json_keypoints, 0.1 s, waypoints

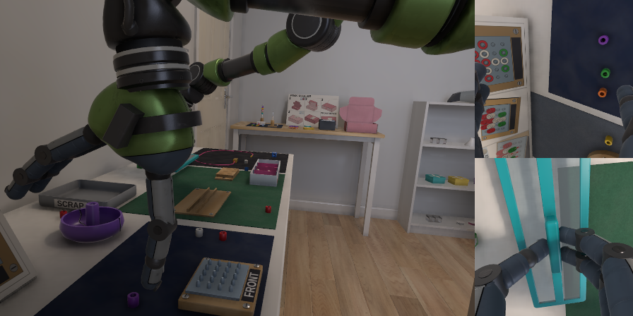R 641 -397 51, 0 0 -100, -100 -5 0, 5, tips 0 -11 144, 12 11 146, -12 11 147. L 451 265 106, 50 0 -87, -87 0 -50, 126, tips 0 75 145, 12 -74 147, -12 -74 147. Base. Camera 257 520 233, 21 -96 -19, -97 -22 4
{"right": {"points": [641.4, -397.1, 171.0, 654.0, -396.5, 51.0, 628.9, -397.9, 51.0], "thumb": [0.0, -11.4, 144.1], "index": [11.5, 10.8, 146.4], "middle": [-11.5, 10.9, 146.7]}, "left": {"points": [390.8, 265.0, 209.7, 387.2, 265.2, 69.3, 513.9, 264.9, 142.1], "thumb": [0.0, 75.2, 145.4], "index": [11.5, -74.1, 146.5], "middle": [-11.5, -74.1, 146.5]}, "base": [0.0, 0.0, 0.000]}

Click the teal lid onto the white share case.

{"right": {"points": [627.3, -399.7, 173.9, 637.4, -399.4, 53.9, 617.4, -400.3, 53.9], "thumb": [0.0, 17.8, 125.8], "index": [11.5, -13.2, 133.2], "middle": [-11.5, -15.8, 132.8]}, "left": {"points": [390.9, 266.0, 209.0, 387.4, 266.1, 68.6, 514.0, 265.9, 141.4]}, "base": [-0.1, 0.1, 0.000]}
